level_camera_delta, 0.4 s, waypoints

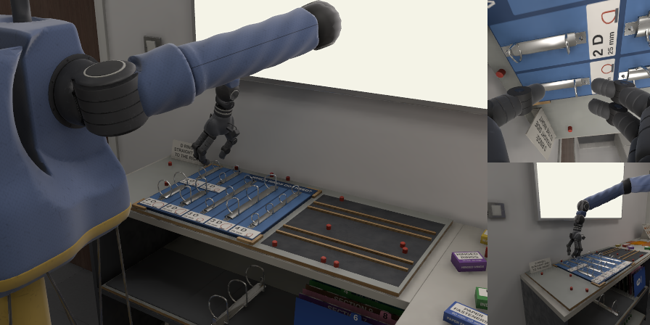R -116 719 1882, -22 96 19, -74 -3 -68, 58, tips 0 -43 170, 15 37 166, -15 38 167. Base. Camera 1599, 0 36 93, 100 1 0

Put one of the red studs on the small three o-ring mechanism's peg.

R432491491494511493476t500512489i500489494m500487493 B500500500
